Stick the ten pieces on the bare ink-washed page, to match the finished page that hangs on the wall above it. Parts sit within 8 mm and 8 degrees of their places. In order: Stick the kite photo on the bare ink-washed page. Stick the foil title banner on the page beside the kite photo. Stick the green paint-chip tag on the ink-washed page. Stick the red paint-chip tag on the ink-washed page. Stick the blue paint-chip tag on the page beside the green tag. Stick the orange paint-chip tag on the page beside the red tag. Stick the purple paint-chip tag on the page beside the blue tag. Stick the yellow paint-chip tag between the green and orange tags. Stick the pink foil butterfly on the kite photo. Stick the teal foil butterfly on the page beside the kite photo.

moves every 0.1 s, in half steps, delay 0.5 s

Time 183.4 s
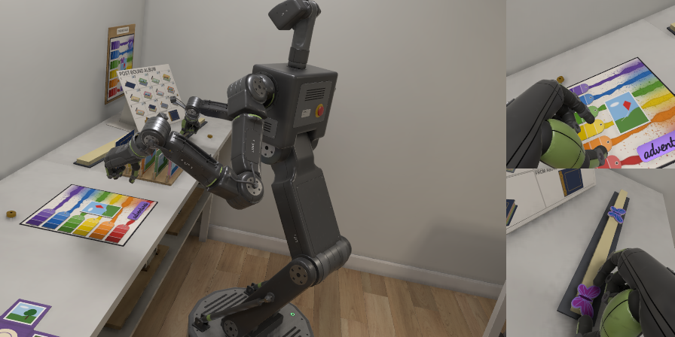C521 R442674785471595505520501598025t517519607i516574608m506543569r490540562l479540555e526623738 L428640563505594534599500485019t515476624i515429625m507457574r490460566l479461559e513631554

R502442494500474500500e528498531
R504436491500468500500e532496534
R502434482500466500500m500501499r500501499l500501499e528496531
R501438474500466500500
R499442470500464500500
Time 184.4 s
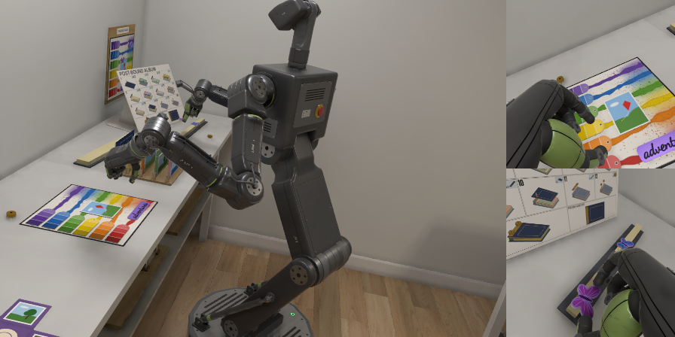C521 R442651778471596496484500599025t517519607i516574608m506544563r490542556l478542551e535622747 L428640563505594534599500485019t515476624i515429625m507457574r490460566l479461559e513631553

R498468446500466500500
R498472443498466499500
R497476440497464501500e501492506
R496480435499464502500
R497484433500466500500
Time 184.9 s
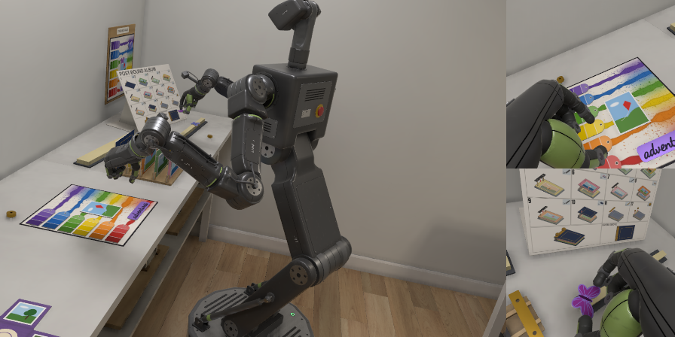C521 R441641768473596487456500590026t517519607i516574608m506545563r490543556l478542551e538621750 L428640563505594534599500485019t515476624i515429625m507457574r490460566l479461559e513631553

R496490427500466500500
R497492430497468501500
R500496457497478501500
R502498487500492500500
hold
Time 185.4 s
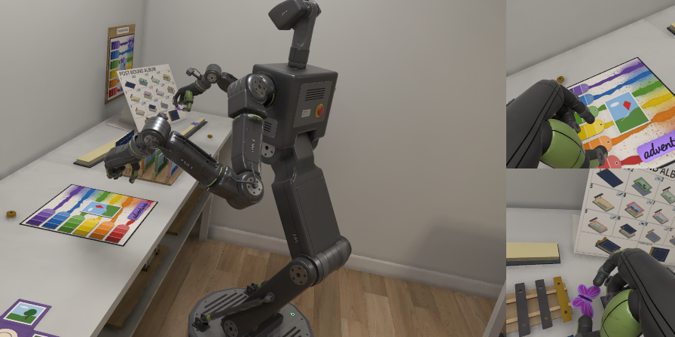C521 R440635751479596480430500571026t517519607i516574608m506545563r490543556l478542551e538620751 L428640563505594534599500485019t515476624i515429625m507457574r490460566l479461559e513631553

hold
hold
hold
R502496501
hold
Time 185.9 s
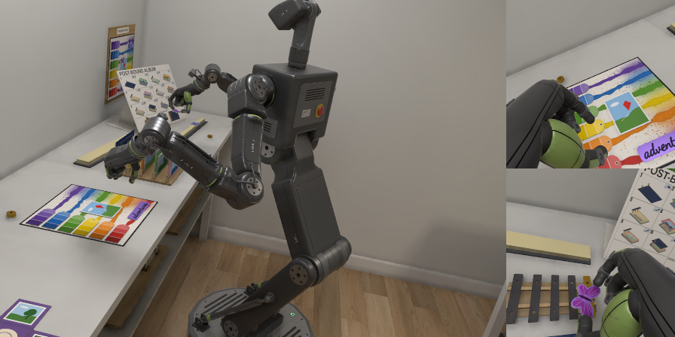C521 R439634739483596476418500557026t517519607i516574608m506545563r490543556l478542551e536621750 L428640563505594534599500485019t515476624i515429625m507457574r490460566l479461559e513631554

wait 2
B501500503
B503501510
B507503520
B511506531
B514507542
B517509552
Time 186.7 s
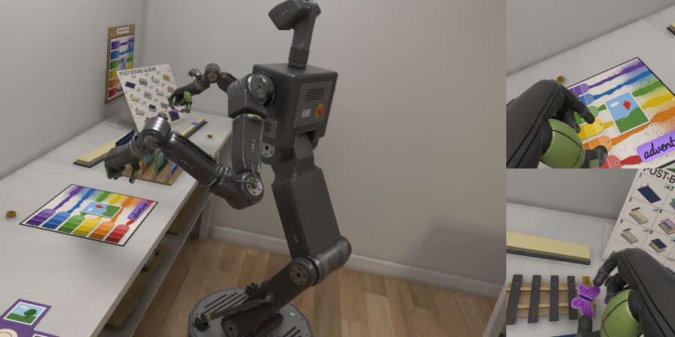C521 R439633739483596476418500557026t517519607i516574608m506545563r490543556l478542551e536620750 L428640563505594534599500485019t515476624i515429625m507457574r490460566l479461559e513631554

B519510559
B521512566
B523512572
B525513576
B526514579
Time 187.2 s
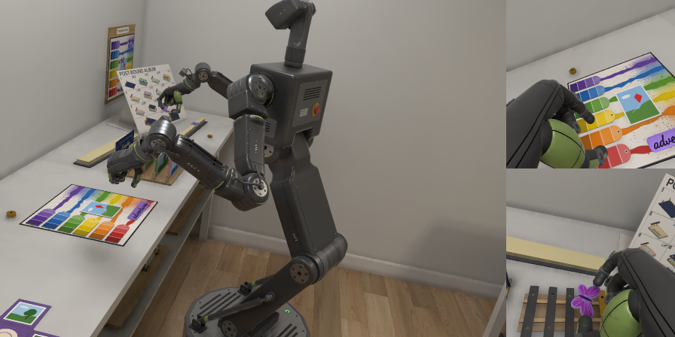C521 R427633730485596474413500549026t517519607i516574608m506545563r490543556l478542551e522620749 L432640554502594534600500494019t515476624i515429625m507457574r490460566l479461559e516631552

B526515580
B525514580
B524514577
B524513575
B523512570
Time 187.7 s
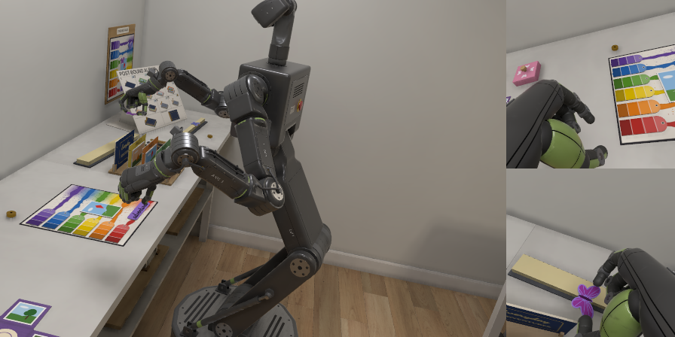C521 R393633695493596471403500523026t517519607i516574608m506545563r490543556l478542551e476620738 L447640527493594533598500522019t515476624i515429625m507457574r490460566l479461559e531631548

B521511564
B518510556
B515508547
B512506537
B509504528
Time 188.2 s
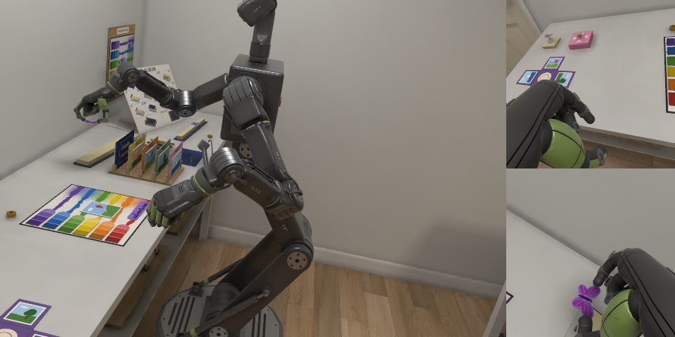C521 R372633654501596471400500497026t517519607i516574608m506545563r490543556l478542551e445620720 L468640506484594530589500546019t515476624i515429625m507457574r490460566l479461559e542631548

B506503517
hold
hold
hold
hold
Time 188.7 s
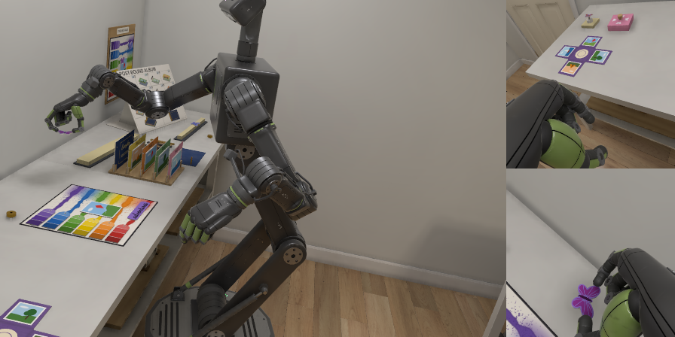C521 R364633619507596472403500476026t517519607i516574608m506545563r490543556l478542551e420620698 L488640494478594526577500564019t515476624i515429625m507457574r490460566l479461559e552631551

hold
R504498498500498500500
R523500477500486500500
R545504455500472500500
R555508448500464500500
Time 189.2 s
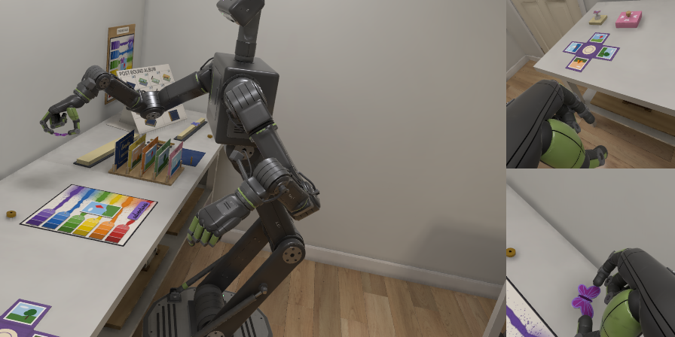C521 R363633616507596472403500474026t517519607i516574608m506545563r490543556l478542551e419620697 L490640493478594526576500565019t515476624i515429625m507457574r490460566l479461559e552631551

R555512448498462499500
R551516450498464499500
R546522454500464500500
R544528457500464500500
R542532459498464499500
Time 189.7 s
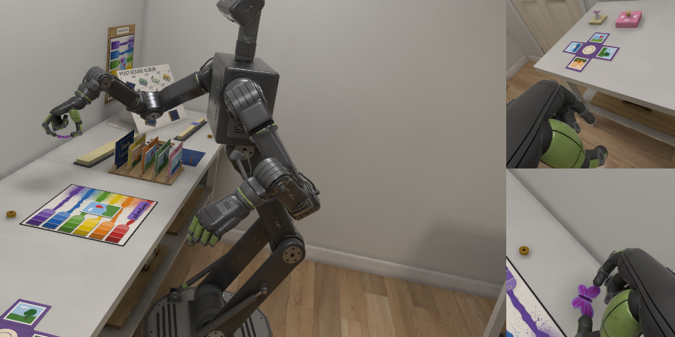C521 R368634611510596473406500465026t517519607i516574608m506545563r490543556l478542551e419621694 L490640493478594526576500565019t515476624i515429625m507457574r490460566l479461559e552631551

R540538462498464499500
R536542464498464499500
R534548468500464500500
R530552470500464500500
R527556475498464499500
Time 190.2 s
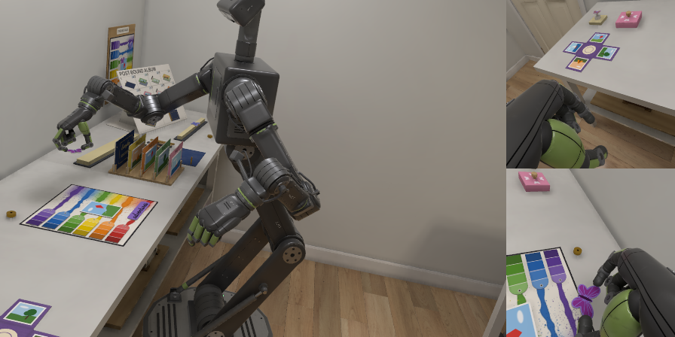C521 R382640596520596479426500433026t517519607i516574608m506545563r490543556l478542551e420623687 L490640493478594526576500565019t515476624i515429625m507457574r490460566l479461559e552631551

R523562477498464499500
R520568482499464502500
R515570486499464502500
R511566491500468500500e505494465
R508556496500474500500e496486471
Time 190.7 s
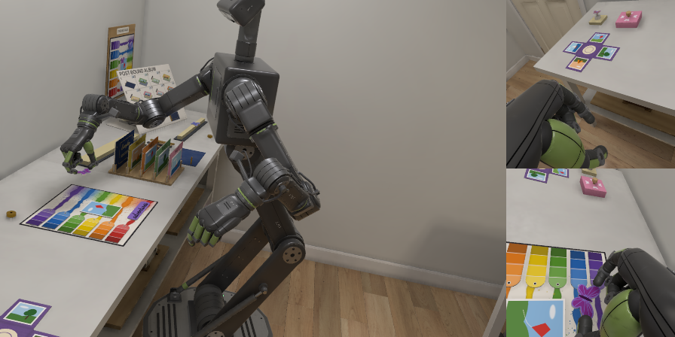C521 R391654586526596486452501412026t517519607i516574608m506545563r490543556l478542551e422625681 L490640493478594526576500565019t515476624i515429625m507457574r490460566l479461559e552631551

R503530499499486502500e496488485
R499508502
hold
R501498503500500500500
hold
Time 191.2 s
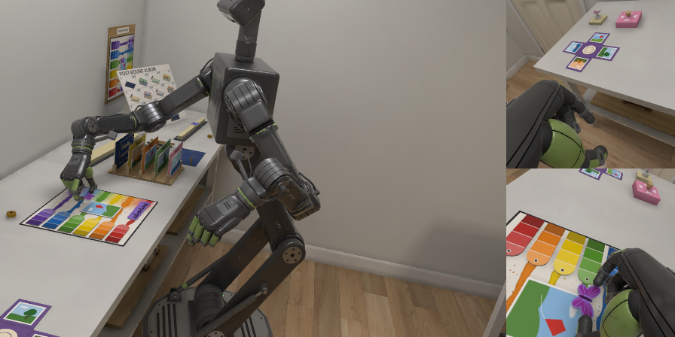C521 R396672582530595495482501402026t517519607i516574608m506545563r490543556l478542551e424624672 L490640493478594526576500565019t515476624i515429625m507457574r490460566l479461559e552631551

Rt499509497i501492498
R499498502
R491504499498498499500e493488488
R483512496e490480479
R486516495t500507498i502490497e495484479
R496518499e499492487
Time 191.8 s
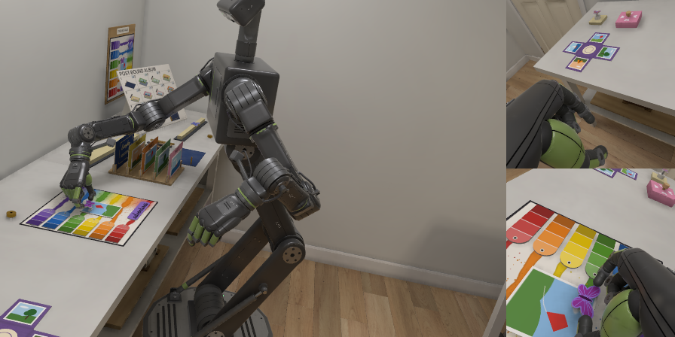C521 R396675582529596496486500401026t517519607i516574608m506545563r490543556l478542551e424624671 L490640493478594526576500565019t515476624i515429625m507457574r490460566l479461559e552631551

R499518502e500496493
R501514503e500498493
hold
hold
hold
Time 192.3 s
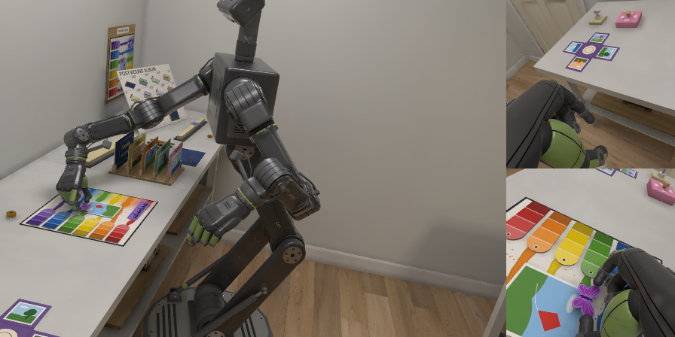C521 R393677581530595496487500401025t516520607i516575609m506545563r490543556l478542551e422621668 L490640493478594526576500565019t515476624i515429625m507457574r490460566l479461559e552631551

Rt500504499i500496499
R501504506t499500500i500500501
Rt499498500i500502500e496496502
R501502503t499496502i500504500
R501492506
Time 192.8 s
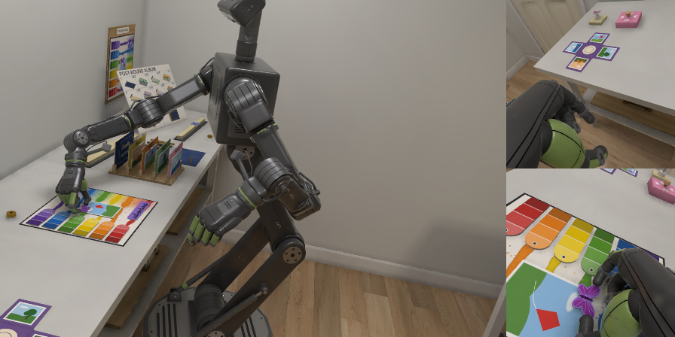C521 R393679581529595495487499401025t516519606i517574608m506545563r490543556l478542551e422620667 L490640493478594526576500565019t515476624i515429625m507457574r490460566l479461559e552631551

R503480502e486484510
R503480488497500501500t500499500m500500501r500500501l500500501e485478497
R504488473494500501500t501500499i499501500m500499505r500500503l500498504e495482479
R506500473496500499500m500498507r500499504l500499503e503490471
R505506479497500501500m500498508r500498507l501499504e506492473
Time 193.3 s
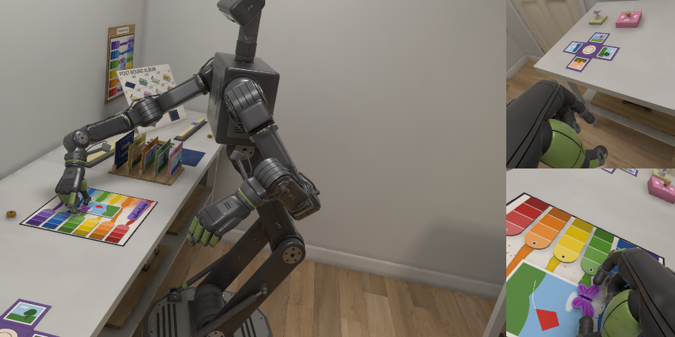C521 R393678581530595496487500401029t515517607i517577608m506545563r490543556l478542551e421619668 L490640493478594526576500565019t515476624i515429625m507457574r490460566l479461559e552631551

R501512491m500500506r500499504l501500502e505494482
R501514498m500500504r500501503l501498503e505498486
Rr500500502l501498503
R502510504m500500501r500499503
Rt498499501
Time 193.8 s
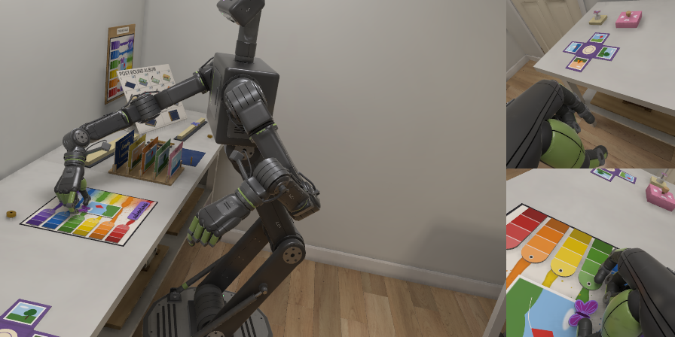C521 R394677576530595493487497401030t516516607i516579608m506544568r490542559l478540554e420615665 L490640493478594526576500565019t515476624i515429625m507457574r490460566l479461559e552631551

Rl500501501
R502508504
R502496504503500499500
R501480503506502499500t497499500e485478504
R498454506503512499500e470468530
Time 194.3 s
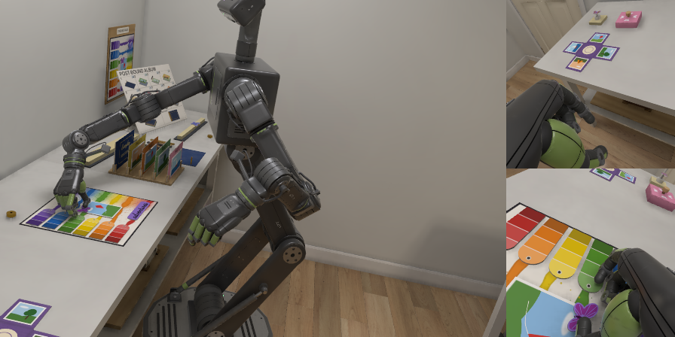C521 R393678575529595493486497401030t517516607i516579608m506543574r490540565l479538558e420614663 L490640493478594526576500565019t515476624i515429625m507457574r490460566l479461559e552631551

R497436512502524501500t500500499e466470554
R495426518502532501500t501500500
R493424524500534500500
R490428529499536502500t501500500
R488432533500536500500
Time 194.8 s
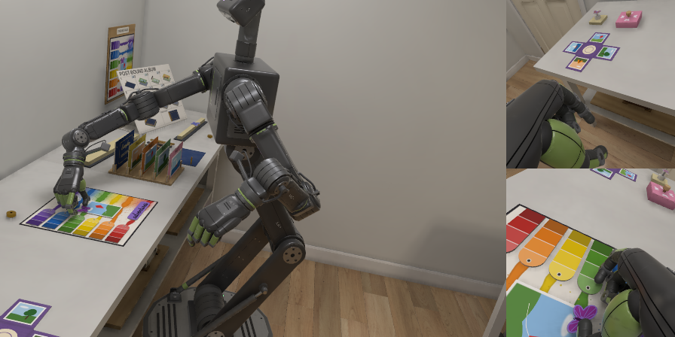C521 R393673575529596495483500401031t514515607i516579608m506543574r490540566l478539559e417610666 L490640493478594526576500565019t515476624i515429625m507457574r490460566l479461559e552631551

R484436535500536500500
R482442541502536501500
R481448545502538501500
R479452549502538501500
R475458551500536500500e495472543
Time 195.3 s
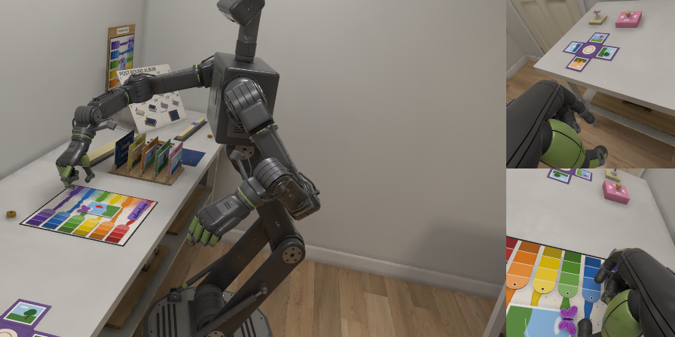C521 R391656580525596487457499410030t516515607i516579608m506543574r490540566l478539559e410602680 L490640493478594526576500565019t515476624i515429625m507457574r490460566l479461559e552631551

R475462555501536498500
R471468560503536499500
R470472562502536501500
R470478566502536501500
R470482569502534501500
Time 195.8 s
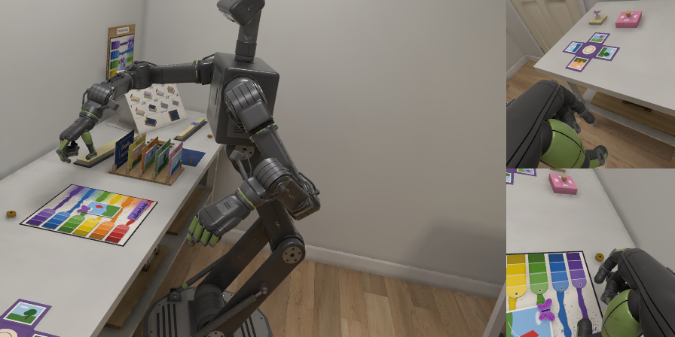C521 R385641592518596480427499432030t516516607i516579608m506543574r490540566l478539559e406592695 L490640493478594526576500565019t515476624i515429625m507457574r490460566l479461559e552631551

R468488572503534499500e507484543
R468492568503532499500
R480496544502520501500
R493498517500508500500
hold
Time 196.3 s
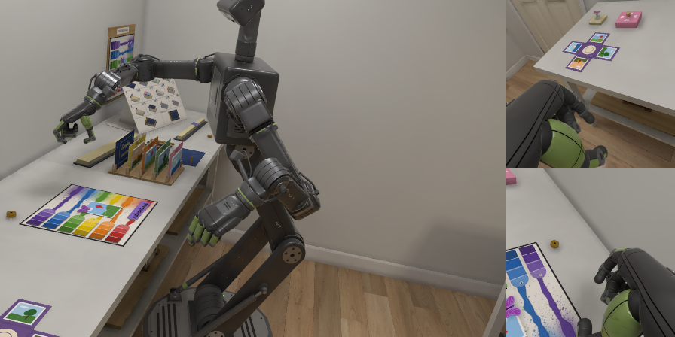C521 R376634609510597476409500459030t516516607i516579608m506543574r490540566l478539559e408588707 L490640493478594526576500565019t515476624i515429625m507457574r490460566l479461559e552631551

hold
hold
B499497494
B497491485
B494484473
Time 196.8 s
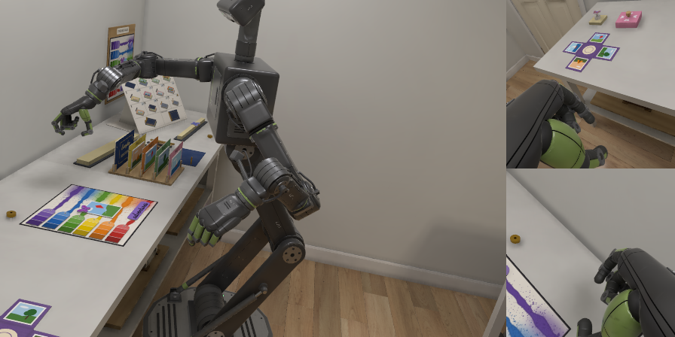C521 R372634619507597475403500475030t516516607i516579608m506543574r490540566l478539559e409587713 L490640493478594526576500565019t515476624i515429625m507457574r490460566l479461559e552631551

B492478463
B490472453
B488467445
B485463438
B484460431
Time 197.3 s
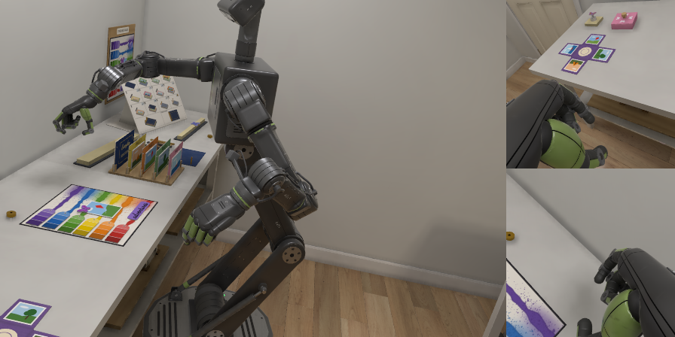C521 R371634624506597476403501477030t516516607i516579608m506543574r490540566l478539559e410587716 L486640495479594527578499563019t515476624i515429625m507457574r490460566l479461559e551631552

B482457425
B482455422
B481454421
B481454420
B481454420
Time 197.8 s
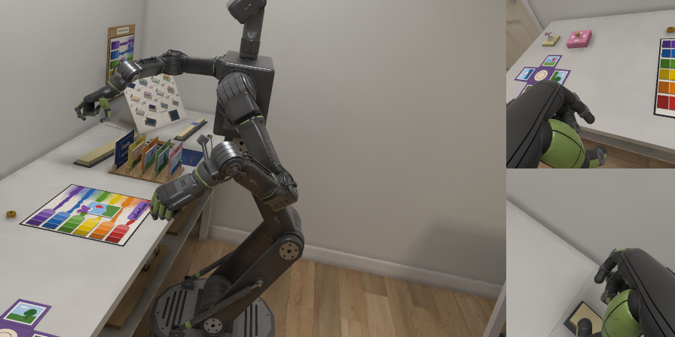C521 R376634675501597475400501499030t516516607i516579608m506543574r490540566l478539559e436587757 L459640523485594531590499544019t515476624i515429625m507457574r490460566l479461559e535631564

B482456423
B483459429
B484462434
B487466441
B489471450
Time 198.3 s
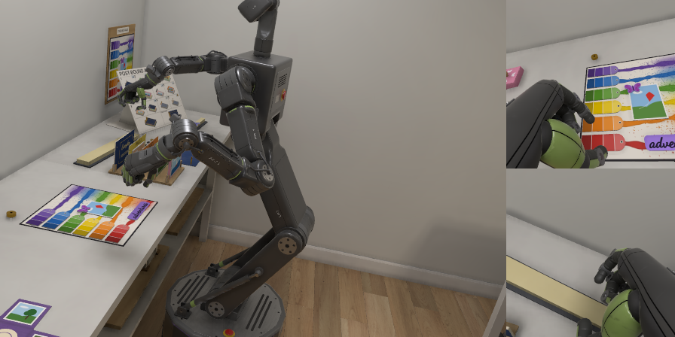C521 R397634730494597475403501526030t516516607i516579608m506543574r490540566l478539559e471587790 L437640562494594533598499519019t515476624i515429625m507457574r490460566l479461559e521631579

B491476459
B493482469
B496488480
B499494491
hold
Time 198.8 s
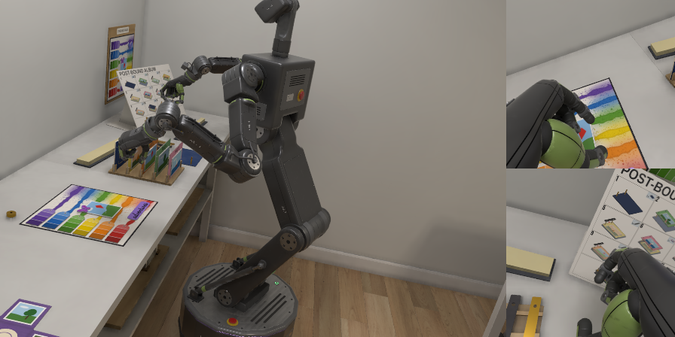C521 R429633776488597477413500549030t516516607i516579608m506543574r490540566l478539559e517587816 L426640603502594534600500494019t515476624i515429625m507457574r490460566l479461559e511631599

hold
hold
hold
hold
R519500532500514500500t499497503i499503505
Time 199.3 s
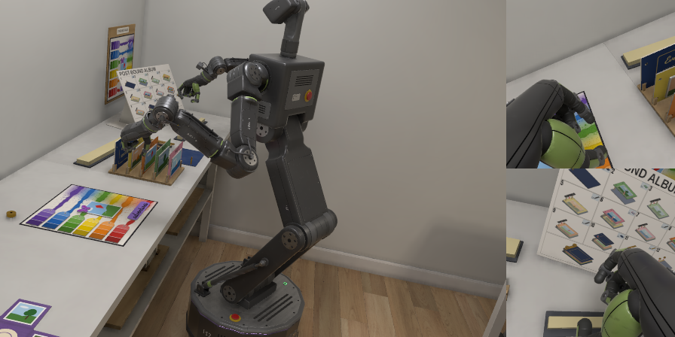C521 R442633789486597478417500556030t516516607i516579608m506543574r490540566l478539559e537587823 L425640617505594533599500486019t515476624i515429625m507457574r490460566l479461559e509631608

R532502563502530501500t499495506i499504506
R538506576503536499500i499503505
R537508574501536498500
R533514568501536498500e528502509
R531518565501536498500e522500507
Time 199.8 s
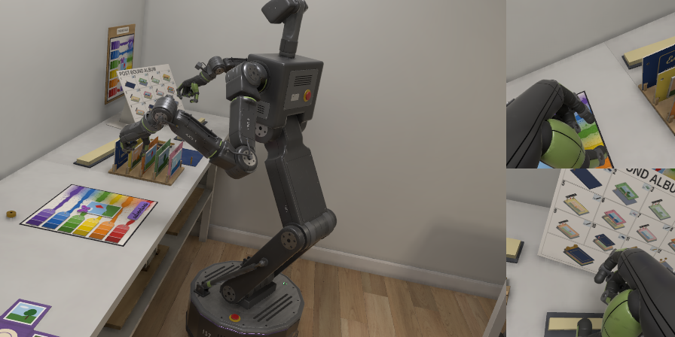C521 R442634791486597479419501559031t516515608i516580609m506543574r490540566l478539559e538587823 L424640617505594534599500486019t515476624i515429625m507457574r490460566l479461559e509631608

R530520559503536499500
R530524559503536499500
R528528555501536498500
R525532548501536498500
R521536543502536497500
